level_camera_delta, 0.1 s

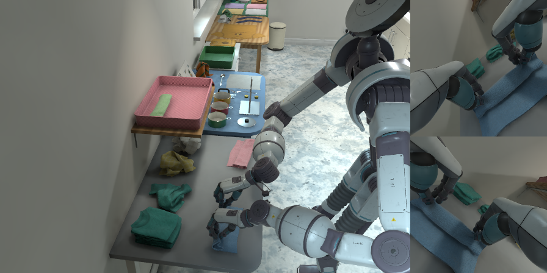R 66 1094 1105, -29 96 5, -96 -29 0, 0, tips 21 48 154, 30 65 156, 6 65 155. L 41 1098 945, -29 96 4, 90 28 -34, 0, tips 21 -45 154, 30 -66 155, 5 -64 155. Base. Camera 1892, -1 56 83, 100 1 0

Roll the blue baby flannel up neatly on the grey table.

R513497497503500513500t501512496i499490497m500497498 L513497497503500514499t501488496i499507497m500503498 B500500500
